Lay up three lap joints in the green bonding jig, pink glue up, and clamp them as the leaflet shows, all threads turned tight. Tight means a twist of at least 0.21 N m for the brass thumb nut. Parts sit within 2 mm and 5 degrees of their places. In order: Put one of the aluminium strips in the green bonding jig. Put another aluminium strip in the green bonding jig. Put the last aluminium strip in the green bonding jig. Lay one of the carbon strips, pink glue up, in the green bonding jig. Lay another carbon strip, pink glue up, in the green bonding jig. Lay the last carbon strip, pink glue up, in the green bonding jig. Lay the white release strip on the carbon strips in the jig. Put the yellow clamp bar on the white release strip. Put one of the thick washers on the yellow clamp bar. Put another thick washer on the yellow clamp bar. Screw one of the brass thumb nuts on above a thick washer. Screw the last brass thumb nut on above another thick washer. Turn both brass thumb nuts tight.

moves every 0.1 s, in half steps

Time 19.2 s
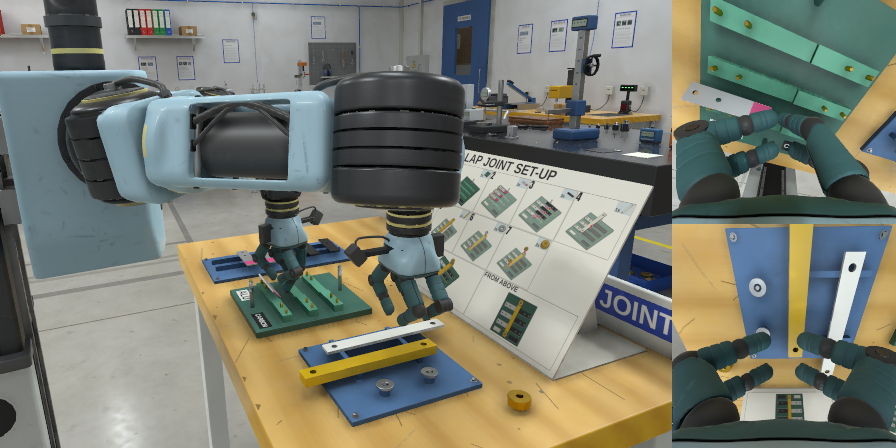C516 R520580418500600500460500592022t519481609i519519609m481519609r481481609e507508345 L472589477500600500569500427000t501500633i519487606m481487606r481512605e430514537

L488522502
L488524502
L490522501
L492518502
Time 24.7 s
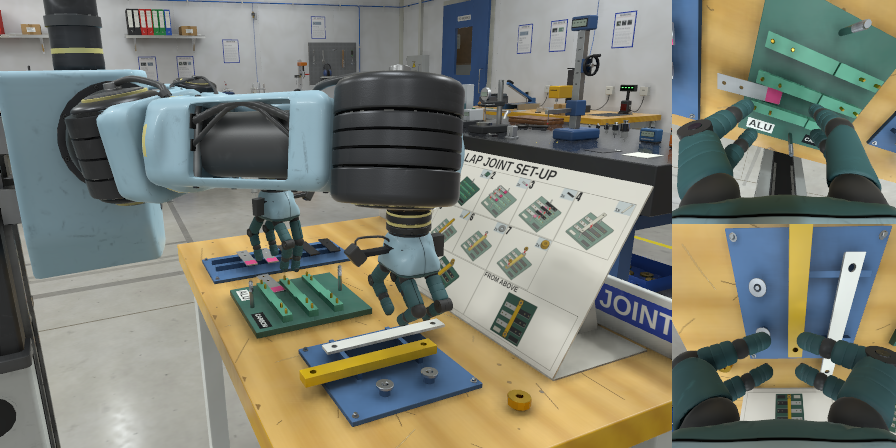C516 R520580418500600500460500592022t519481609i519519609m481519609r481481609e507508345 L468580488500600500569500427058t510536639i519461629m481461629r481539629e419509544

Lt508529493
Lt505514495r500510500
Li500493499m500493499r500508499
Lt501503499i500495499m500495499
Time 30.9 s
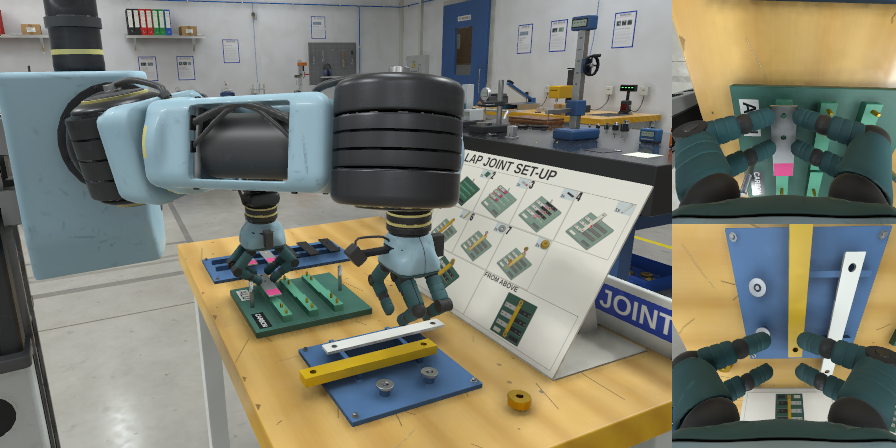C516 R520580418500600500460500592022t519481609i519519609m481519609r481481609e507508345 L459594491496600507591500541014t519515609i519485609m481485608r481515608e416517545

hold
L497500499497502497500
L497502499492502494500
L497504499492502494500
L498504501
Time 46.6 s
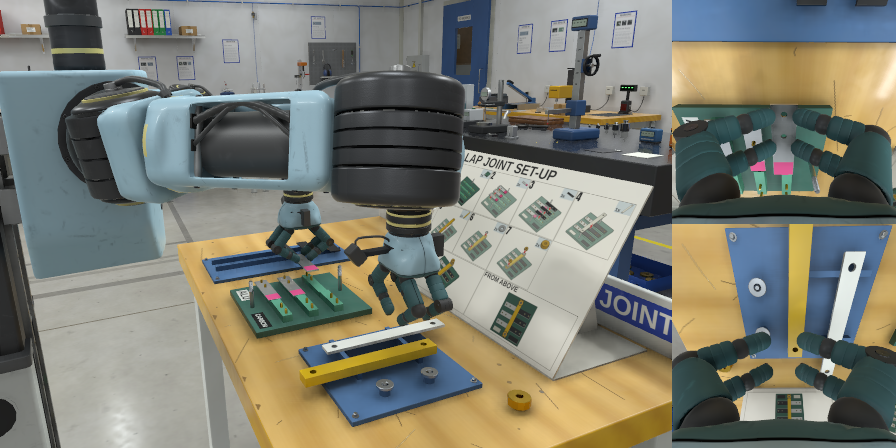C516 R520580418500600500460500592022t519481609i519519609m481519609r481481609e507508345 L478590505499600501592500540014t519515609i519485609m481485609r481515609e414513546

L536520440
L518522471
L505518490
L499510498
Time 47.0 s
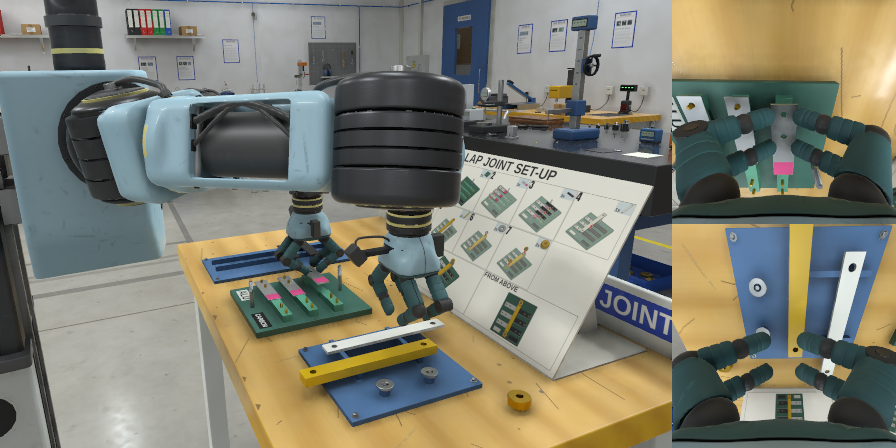C516 R520580418500600500460500592022t519481609i519519609m481519609r481481609e507508345 L482594500500600501591500540014t519515609i519485609m481485609r481515609e422515542

L498506501
hold
hold
L497500499
Le502496499
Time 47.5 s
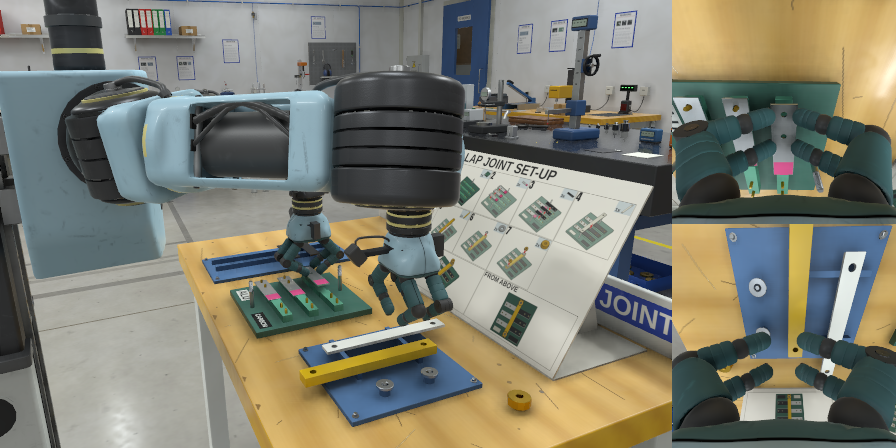C516 R520580418500600500460500592022t519481609i519519609m481519609r481481609e507508345 L482594500500600500591500540014t519515609i519485609m481485609r481515609e422516542

hold
hold
Lt500495496m500506497
hold
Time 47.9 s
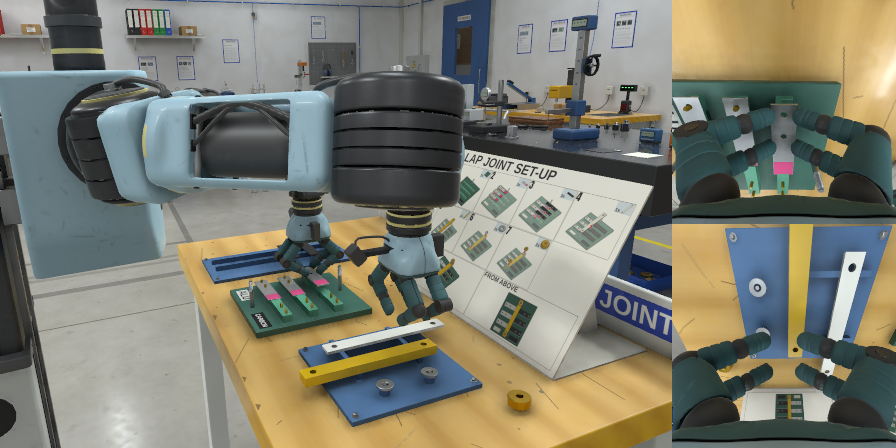C516 R520580418500600500460500592022t519481609i519519609m481519609r481481609e507508345 L482594500500600500591500540014t519515609i519485609m481485609r481515609e422515542

hold
L496500501
hold
hold
L498498501
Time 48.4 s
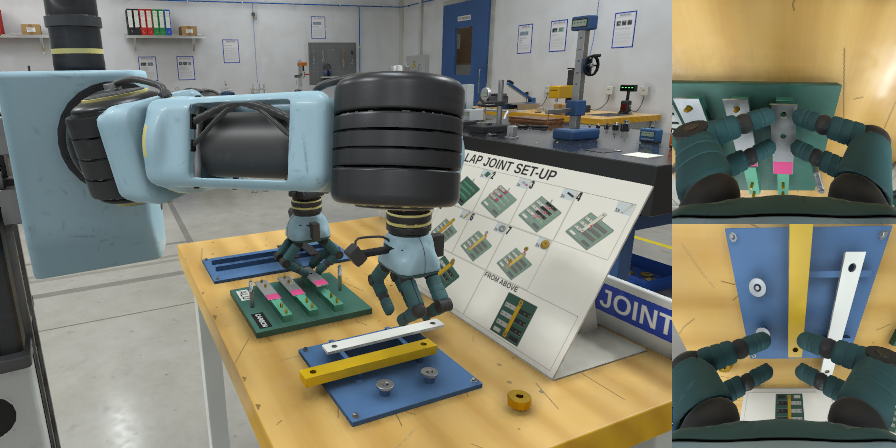C516 R520580418500600500460500592022t519481609i519519609m481519609r481481609e507508345 L481594500500600500591500540014t519515608i519484609m481484609r481515608e422515542

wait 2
L500500500499500503500
L500502500497500503500
L500504500497502503500
L498504501
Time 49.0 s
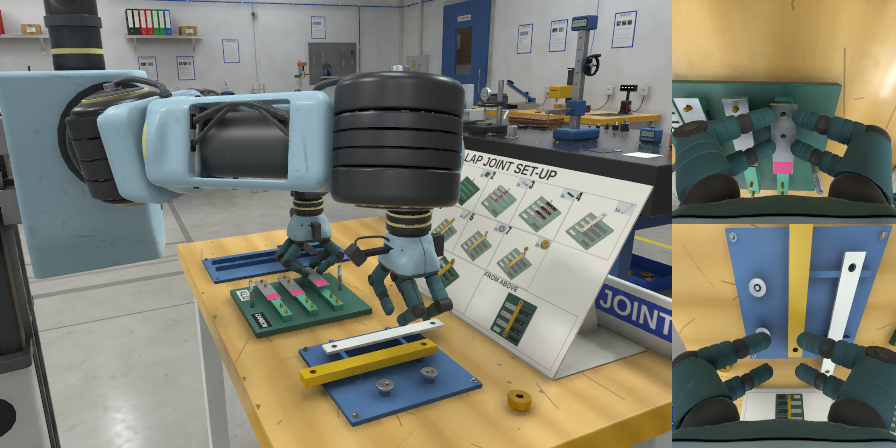C516 R520580418500600500460500592022t519481609i519519609m481519609r481481609e507508345 L482595500499600499592501540014t519515608i519484609m481484609r481515608e423515542

L497506499
L497508499t500496497i500507495m500507495r500495497
L497508499
L498508501
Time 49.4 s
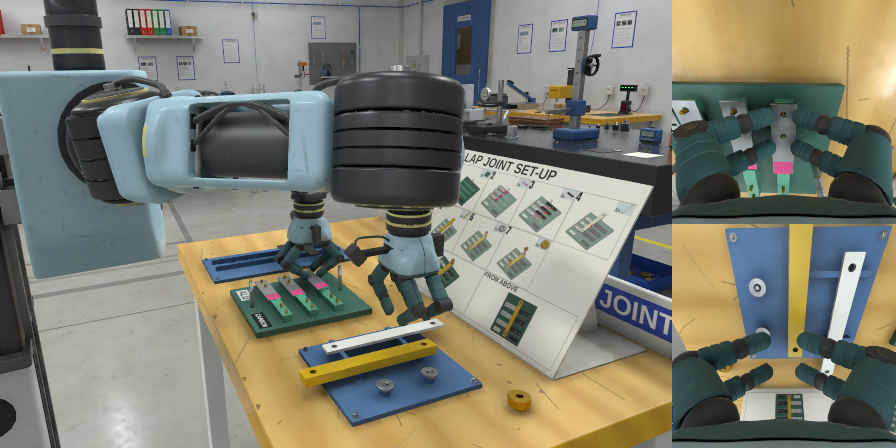C516 R520580418500600500460500592022t519481609i519519609m481519609r481481609e507508345 L482596500498600499592502540014t519515608i519484609m481484609r481515609e423516542

L498506501
L498506501
hold
hold
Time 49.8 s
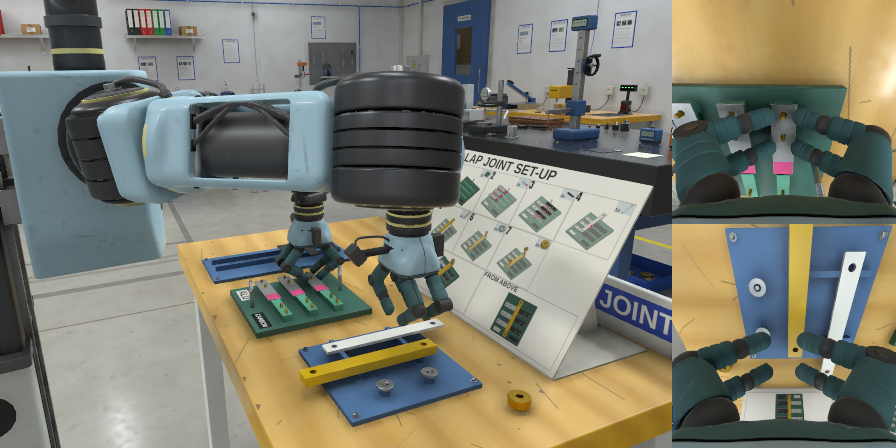C516 R520580418500600500460500592022t519481609i519519609m481519609r481481609e507508345 L482597500498600499592502540014t519515608i519485609m481485609r481515609e423517542

hold
Lt500498499i500504498m500504498r500497499
Lt500499500i500500501m500500501r500499500
Lt500502500i500498500m500498500r500502500
Lt500503500i500497500m500497500r500503500
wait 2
L497490499t500504500i500496500m500496500r500505500
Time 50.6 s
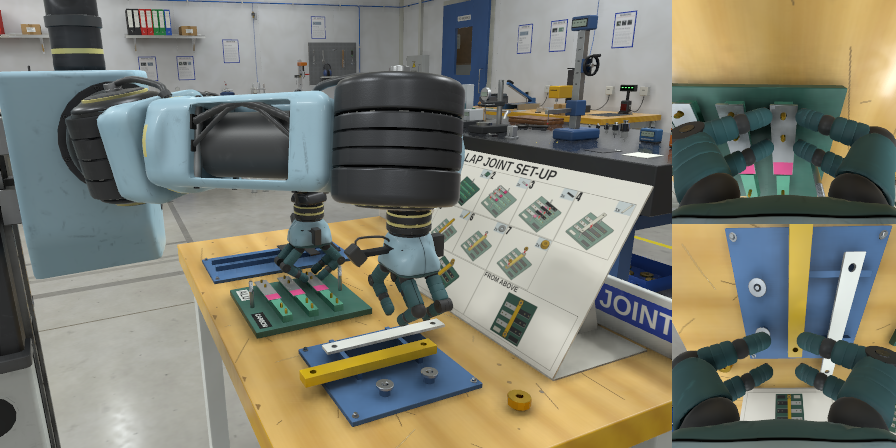C516 R520580418500600500460500592022t519481609i519519609m481519609r481481609e507508345 L482597500498600499592502540020t519518608i519482609m481482609r481517609e423517542

L498476501
L491466519
L478468557t500502501
L465478595i500499500
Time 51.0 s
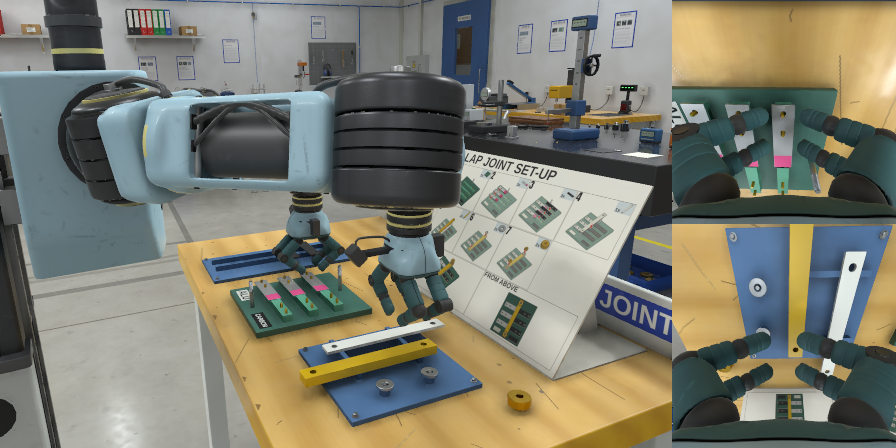C516 R520580418500600500460500592022t519481609i519519609m481519609r481481609e507508345 L480593503499600499592502540027t519521609i519479609m481479609r481522609e419515543

L454488626
L448494640e407486530
L445498645502500499500
L447500643
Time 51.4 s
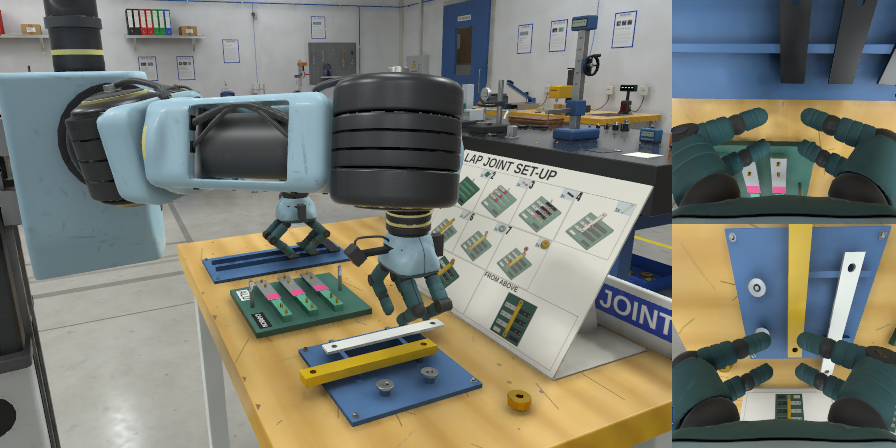C516 R520580418500600500460500592022t519481609i519519609m481519609r481481609e507508345 L472591527499600498592501539028t519522609i519478609m481478609r481522609e403513549

L449500636504500499500
L459506614
L470520579
L483526545502500499500
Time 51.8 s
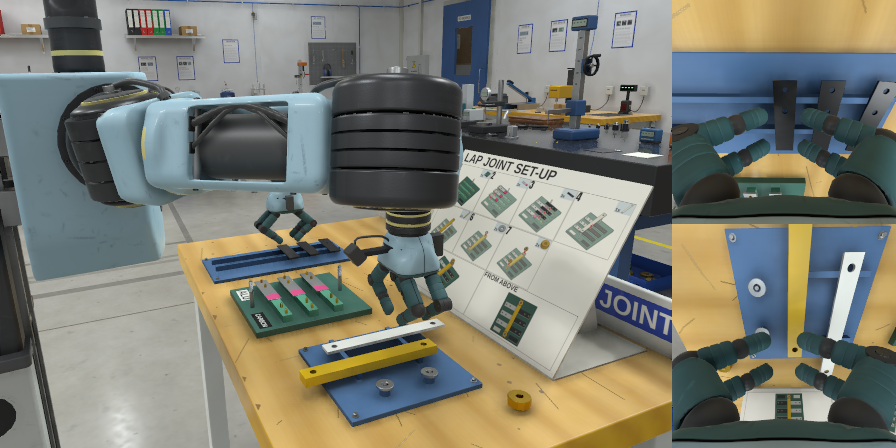C516 R520580418500600500460500592022t519481609i519519609m481519609r481481609e507508345 L465593548500600499592500540028t519522609i519478609m481478609r481522609e392513550

L493520517
L497510505
hold
hold
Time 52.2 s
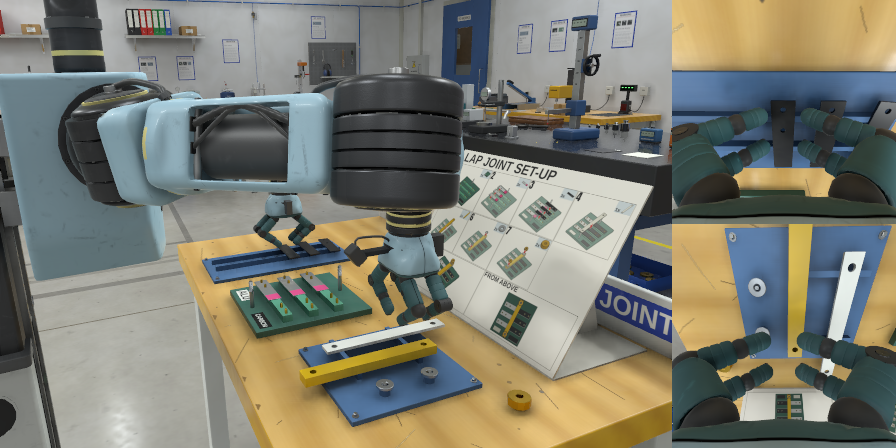C516 R520580418500600500460500592022t519481609i519519609m481519609r481481609e507508345 L464596551500600500592500539028t519522609i519478609m481478609r481522609e392514550

hold
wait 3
L501498496
hold
hold
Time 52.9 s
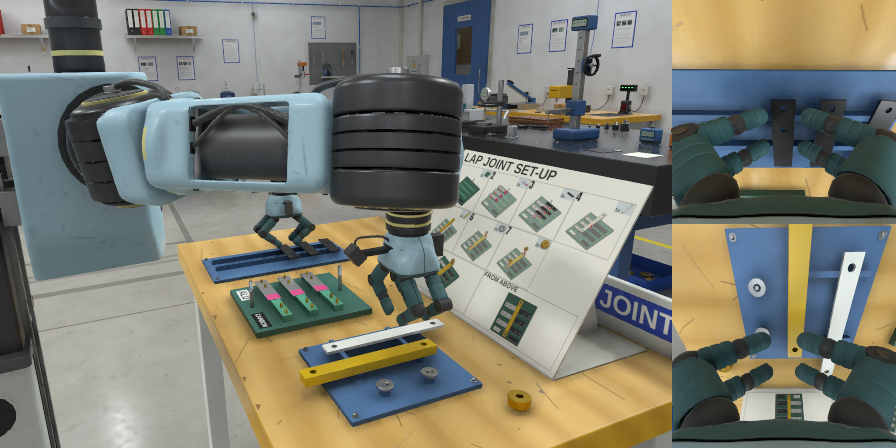C516 R520580418500600500460500592022t519481609i519519609m481519609r481481609e507508345 L464596550500600500592500540028t519522609i519478609m481478609r481522609e392514550

hold
L497504499
L497510499
L497514499
L497514499t500494500i500506500m500506500r500494500
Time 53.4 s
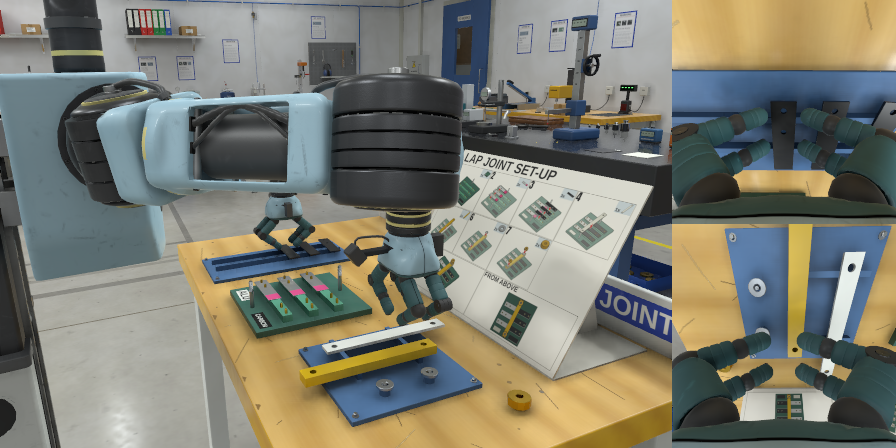C516 R520580418500600500460500592022t519481609i519519609m481519609r481481609e507508345 L464597550500600500592500539028t519522609i519478609m481478609r481522609e393515550

L499510498t500496500i500503500m500502500r500497500
L499506498t500497498i500504498m500504498r500496498
Lt500495500i500505500m500505500r500495500
Lt500495500
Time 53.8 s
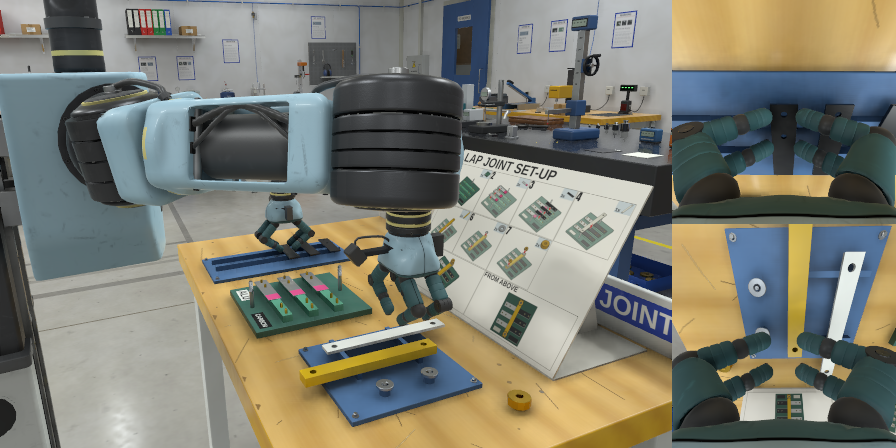C516 R520580418500600500460500592022t519481609i519519609m481519609r481481609e507508345 L464599550500600500592500540020t519518608i519482609m481482609r481518608e393515550

L497500499t500498501i500502501m500502501r500496501
Lt500499499i500503499m500503499r500498499
Lt500497498i500505497m500504497r500496497
Li500506497m500505497r500495497
Lt500496497i500506496m500506496r500494496
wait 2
L497488499
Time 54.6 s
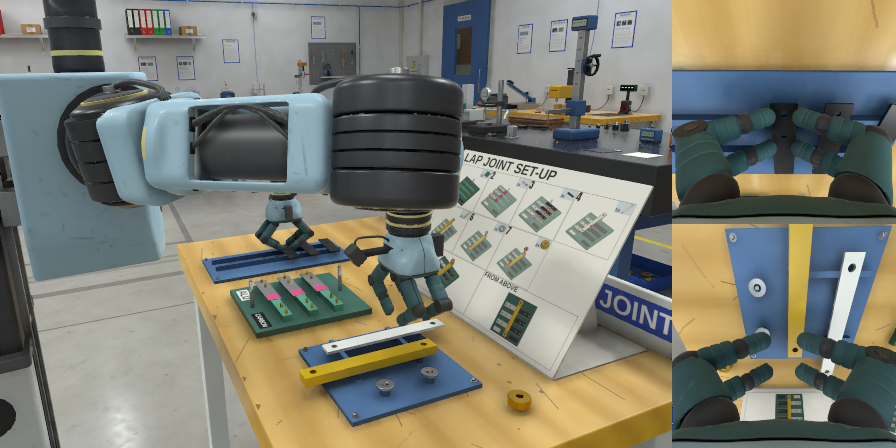C516 R520580418500600500460500592022t519481609i519519609m481519609r481481609e507508345 L464598550500600500592500540014t519515609i519485609m481485609r481515608e393515550

L498472494500504500500
L502452468500528500500
L505444436500560500500e503478501
L508458399500594500500
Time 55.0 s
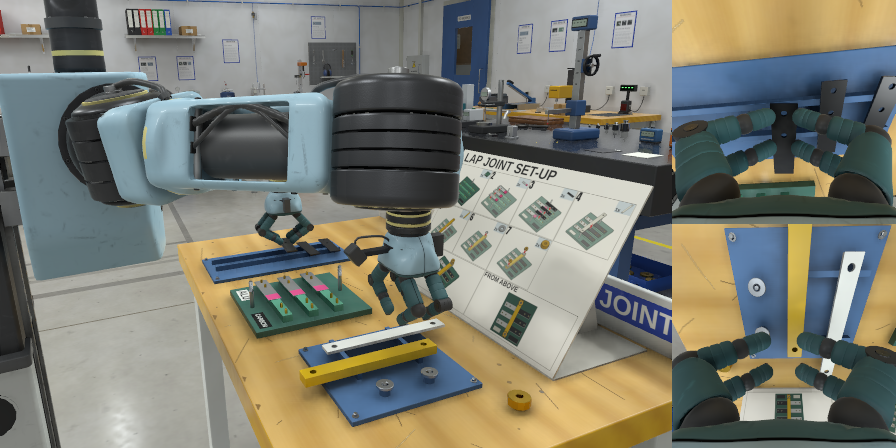C516 R520580419500600500460500592022t519481609i519519609m481519609r481481609e507508345 L465592545500600500597500525014t519515609i519485609m481485609r481515608e392513550

L509478377500616500500
L509494371498628501500
L511498375498632501500
L509500382498632501500e559496494
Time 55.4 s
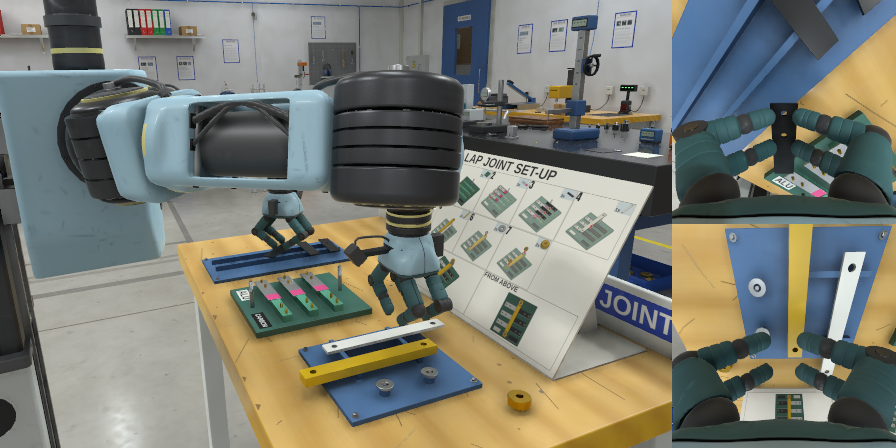C516 R520580418500600500460500592022t519481609i519519609m481519609r481481609e507508345 L466589527500600500593500462014t519515609i519485609m481485609r481515608e398512550

L510500386497632499500e564496490
L509500388497632499500e569494485
L509498388497632499500e572498481
L508498386498630501500e578498475
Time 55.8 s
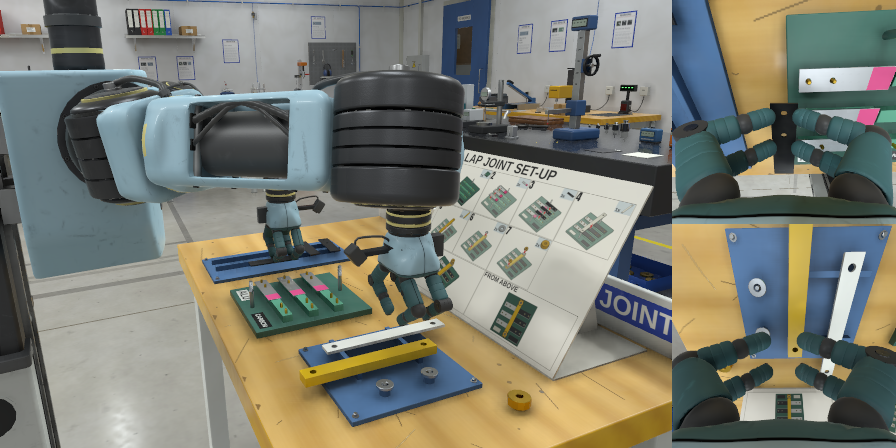C516 R520580418500600500460500592022t519481609i519519609m481519609r481481609e507508345 L468589504500600500526500403014t519515609i519485609m481485609r481515608e410511547

L508498386498630501500e586498466
L511498381498632501500e592498458
L511498377497630499500e593500449
L509500371497624499500e594502441
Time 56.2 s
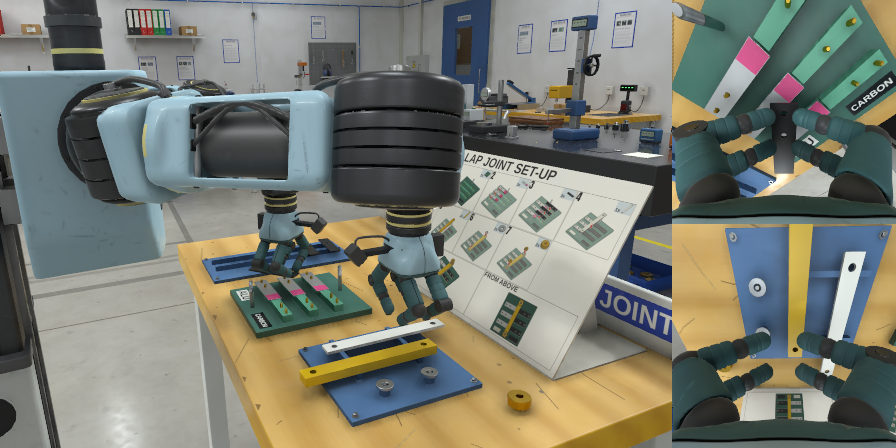C516 R520580418500600500460500592022t519481609i519519609m481519609r481481609e507508345 L470589483499600500448500415014t519515609i519485609m481485609r481515608e426511540

L510502373497614499500
L506510400498586501500
L504520432498554501500
L500522466497526499500
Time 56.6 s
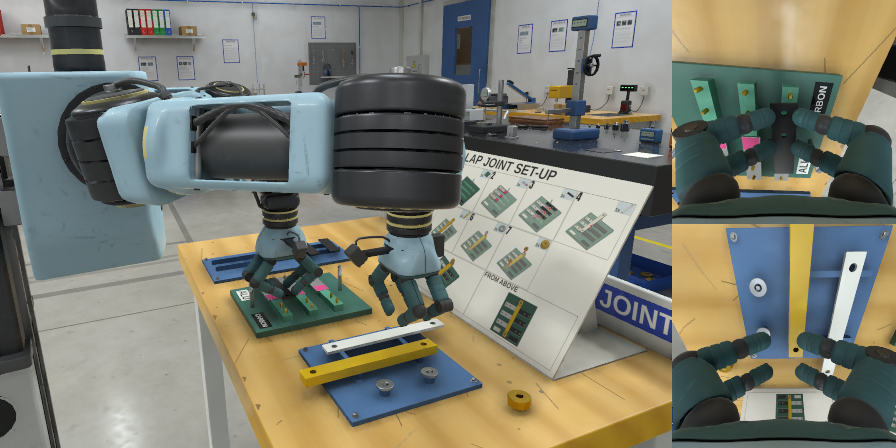C516 R520580418500600500460500592022t519481609i519519609m481519609r481481609e507508345 L472591464499600500410499457014t519515609i519485609m481485609r481515608e440512529

L498518488
L497510499
hold
L498502501
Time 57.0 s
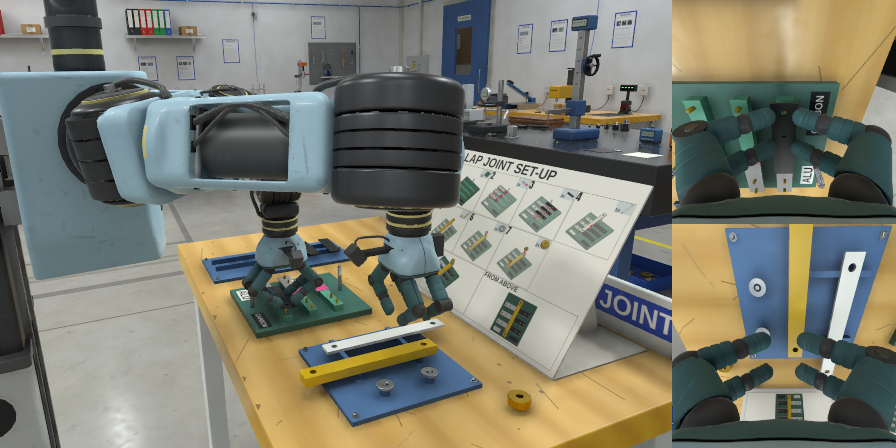C516 R520580418500600500460500592022t519481609i519519609m481519609r481481609e507508345 L472593462500600499408499461014t519515609i519485609m481485609r481515608e441514528

L498502501
hold
hold
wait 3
L497498503
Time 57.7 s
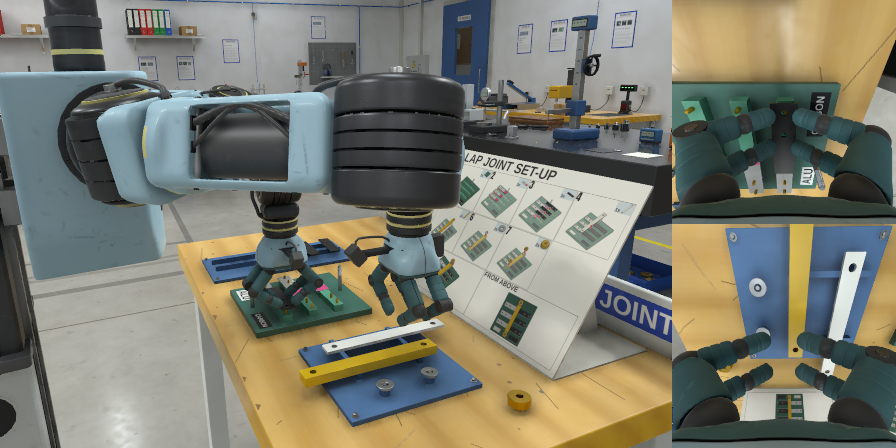C516 R520580418500600500460500592022t519481609i519519609m481519609r481481609e507508345 L472594462500600499408499461014t519515609i519485609m481485609r481515608e441514528

hold
L497500503
L496500501
hold
hold
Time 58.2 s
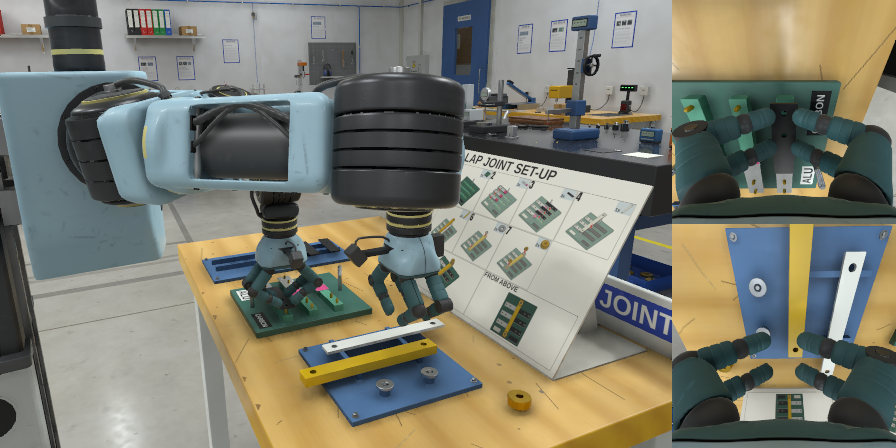C516 R520580418500600500460500592022t519481609i519519609m481519609r481481609e507508345 L472594463500600499408499461014t519515609i519485609m481485609r481515608e440514528

L496498499
hold
L496500499
hold
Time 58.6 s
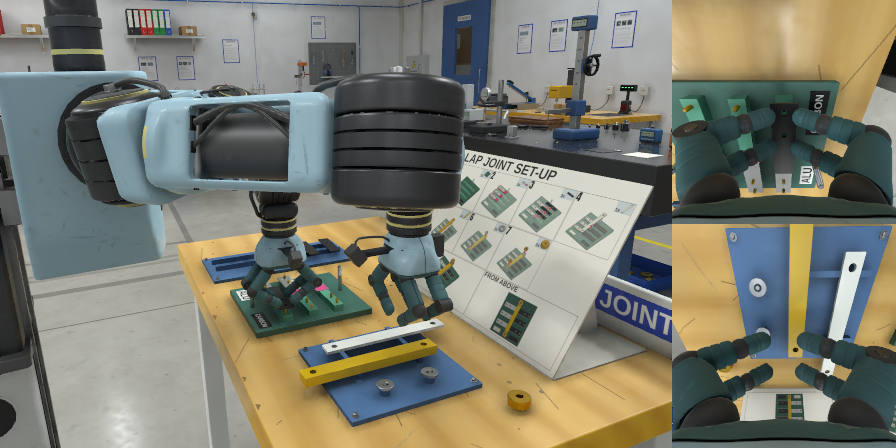C516 R520580418500600500460500592022t519481609i519519609m481519609r481481609e507508345 L471594463500600499408499460014t519515609i519485609m481485609r481515608e440514528

L497504499
L498504501
L498506501
L498508501
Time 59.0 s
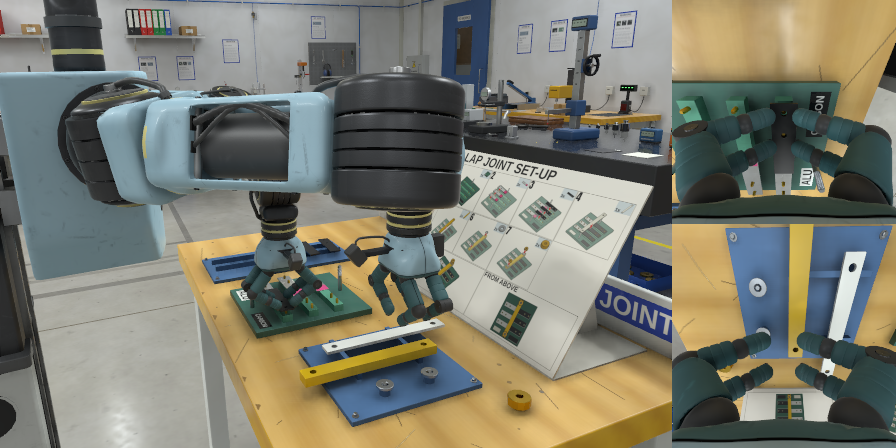C516 R520580418500600500460500592022t519481609i519519609m481519609r481481609e507508345 L471595463500600499408499460014t519515609i519485609m481485609r481515608e441514528

L498510501
L498510501
hold
L498504501
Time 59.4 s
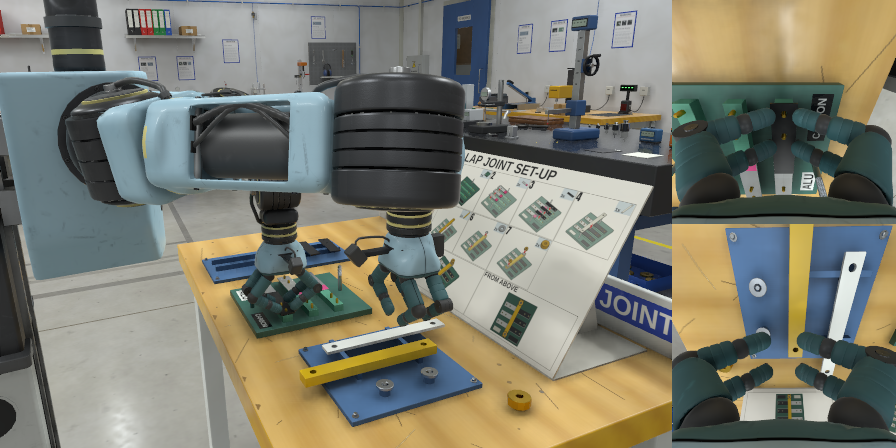C516 R520580418500600500460500592022t519481609i519519609m481519609r481481609e507508345 L471596463500600499408499461014t519515609i519485609m481485609r481515608e441515528

hold
hold
hold
Lt500497499i500505497m500504498r500495497
Lt500499499i500502499m500501499r500498499
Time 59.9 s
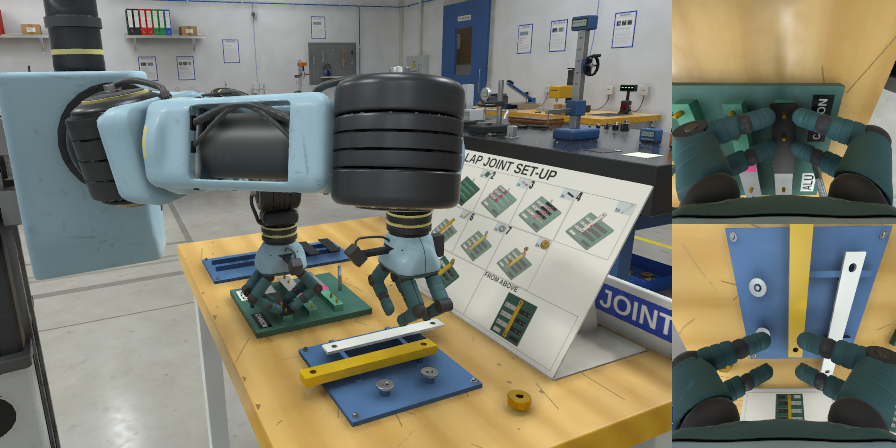C516 R520580418500600500460500592022t519481609i519519609m481519609r481481609e507508345 L471596463500600499408499461014t519515609i519485609m481485609r481515608e441515528

Lt500501500i500499500m500499500r500501500
Lt500503500i500497500m500497500r500503500
hold
hold
L496498501t500505500i500495500m500495500r500505500
